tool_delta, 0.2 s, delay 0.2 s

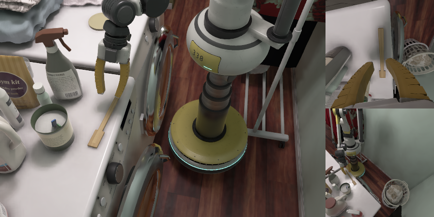R -168 765 627, -18 91 -36, 98 13 -17, 35. Camera 1812, 0 80 60, 100 0 0

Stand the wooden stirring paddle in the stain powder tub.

R521506501496479517499
